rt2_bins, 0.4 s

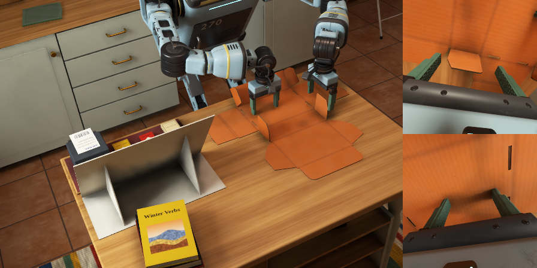R 515 -45 15, 0 0 -100, -1 -100 0, 83. L 632 115 66, -1 -1 -100, -100 0 1, 110. Base. Camera 1814 -822 1163, -71 28 -64, 43 90 -9

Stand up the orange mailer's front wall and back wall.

0 128 128 128 128 128 128 61 128 127 113 128 128 128 0 128 128 128
